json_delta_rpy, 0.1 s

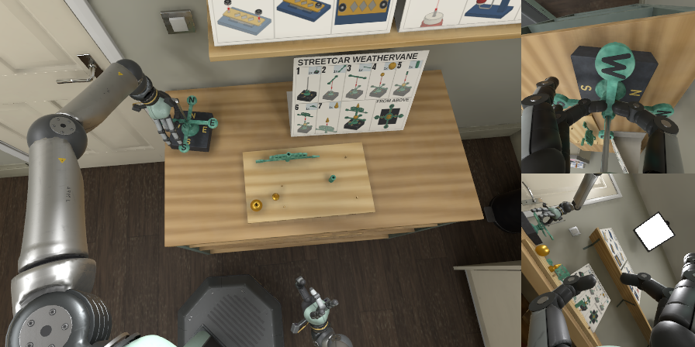R 388 -57 949, 36 69 62, -7 -65 76, 32, tips 0 -26 129, 23 102 129, 0 24 131, -23 103 129. L 514 611 958, 15 -31 -94, 82 57 -5, 5, tips 0 14 129, 23 -78 145, 0 -9 131, -23 -78 145. Base. Camera 335 71 1960, 21 19 -96, 66 -75 -1

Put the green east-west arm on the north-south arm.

{"right": {"grip": 0.26}, "left": {"position": {"x": 0.3, "y": 0.2, "z": -1.2}, "grip": 0.00}}
